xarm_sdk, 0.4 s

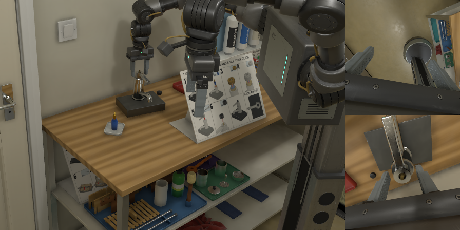R 534 -555 986, -1 0 -100, 93 37 -1, 52. L 481 411 1371, 0 0 -100, 0 -100 0, 110. Base. Camera 693 1381 1890, -14 -86 -50, -99 12 8
right.set_servo_cartesian([533.7, -554.5, 985.8, -179.7, -0.1, 112.0])
right.set_gripper_position(404)
left.set_servo_cartesian([481.4, 410.9, 1371.4, 180.0, 0.0, 0.0])
left.set_gripper_position(850)
base.move(0.0, 0.0, 0.0)

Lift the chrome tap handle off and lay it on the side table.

right.set_servo_cartesian([533.5, -554.9, 986.5, -179.7, -0.1, 112.0])
right.set_gripper_position(104)
left.set_servo_cartesian([481.2, 411.0, 1371.4, 179.9, 0.0, 0.0])
base.move(0.1, 0.0, 0.0)
